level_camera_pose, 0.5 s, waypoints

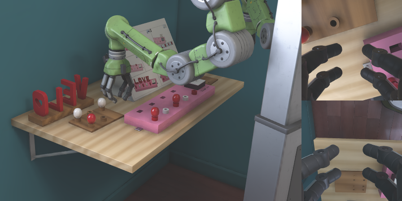R 437 558 1843, 0 100 0, -49 0 -87, 30, tips 18 -23 146, 18 23 147, -18 23 146, -18 -23 147. L -97 620 1455, 1 100 0, 82 -1 57, 25, tips 18 21 147, 18 -21 147, -18 -21 146, -18 21 146. Base. Camera 732, 2 40 92, 100 -4 0
R609639711500600500451500413030t500500500i500500500m500500500r500500500 L476655614501600500582499557025t500500500i500500500m500500500r500500500 B500500500

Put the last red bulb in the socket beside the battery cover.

Rm500501500 L452662603500600500554500584026m500499500r500501500
